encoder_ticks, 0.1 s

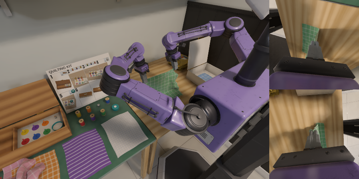R joints 122 22 62 92 -20 -117 6, 466 -118 199, -18 -28 -94, -98 -1 19, 2. L joints 118 39 63 96 -24 -96 -12, 479 134 180, -21 -18 -96, 98 0 -21, 2. Torso joints 691. Base. Camera -65 541 717, 64 -38 -67, -53 -85 -2
3437,2294,2751,3094,1823,716,2120,2,3389,2493,2768,3144,1773,954,1912,2,691,0,0,2048

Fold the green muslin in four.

3372,2258,2746,3002,1798,712,2077,3,3342,2456,2769,3068,1770,950,1878,3,692,0,0,2048
